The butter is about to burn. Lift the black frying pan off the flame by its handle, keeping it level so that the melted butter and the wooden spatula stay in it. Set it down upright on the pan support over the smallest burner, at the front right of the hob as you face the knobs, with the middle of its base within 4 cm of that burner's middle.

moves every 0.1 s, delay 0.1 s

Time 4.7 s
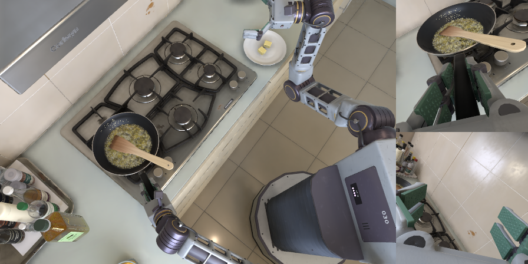C570 R534679412400507503500465594112e608772401 L456755292458559570586500551024e570745212

hold
L502495499
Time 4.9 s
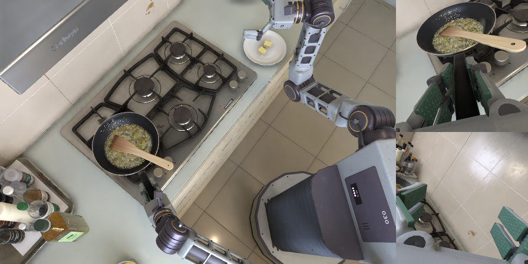C570 R534679412400507503500465594112e608772401 L455755292459559570586500551024e569745212

L502490499501499501500
L502481500502499501500
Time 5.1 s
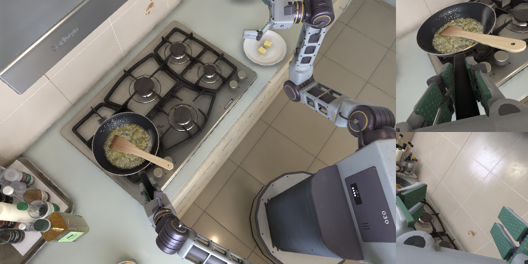C570 R533679412400507503500465594112e608772401 L455755292459559570586500551024e569745212

L503472501503500502500
L506469502503500502500e499494504
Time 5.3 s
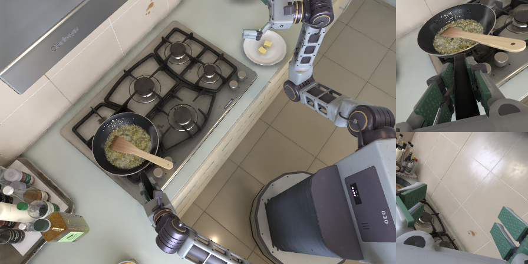C570 R533679412400507503500465594112e608772401 L455753293458559569586500552024e569744212

L508469505
L507477505
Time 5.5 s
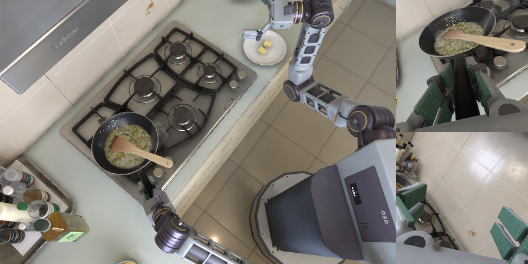C570 R533679412400507503500465594112e608772401 L456747293459560569586500552024e568741213

L505486503
L503491501
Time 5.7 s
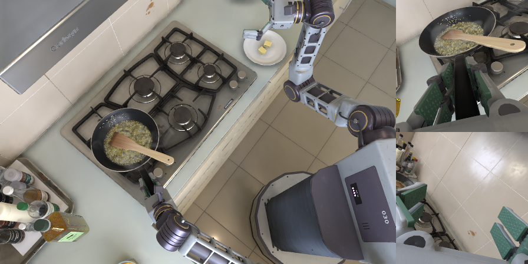C570 R534679412400507503500465594112e608772401 L457743294458559569586500552024e568741213

hold
hold
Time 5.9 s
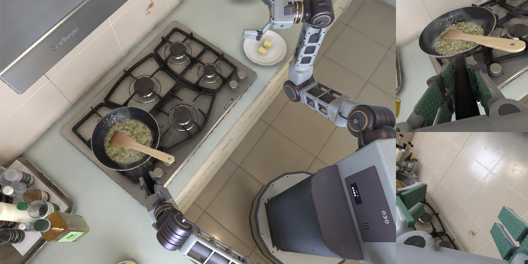C570 R533679412400507503500465594112e608772401 L458742295458559569586500552024e568740213

L503496499504500503500
L503496499505500503500
